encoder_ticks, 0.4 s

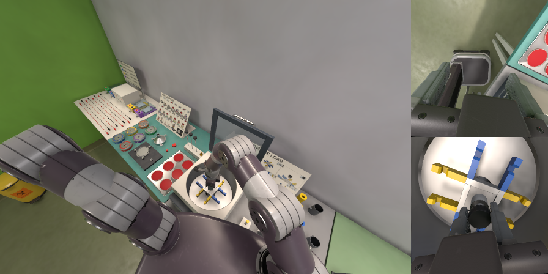R joints -42 49 18 92 0 20 126, 362 82 953, 0 0 -100, -100 -9 0, 35. L joints 82 11 33 115 0 20 -2, 101 485 1067, 0 1 -100, 98 -18 0, 94. Torso joints 866. Base. Camera 17 24 1741, 66 18 -73, 26 -97 0
1574,2610,2258,3099,2053,2271,3485,35,2981,2178,2428,3354,2046,2273,2024,94,866,0,0,2048

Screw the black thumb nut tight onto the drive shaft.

1574,2610,2260,3099,2052,2272,3574,46,2981,2178,2428,3354,2046,2273,2024,94,866,0,0,2048
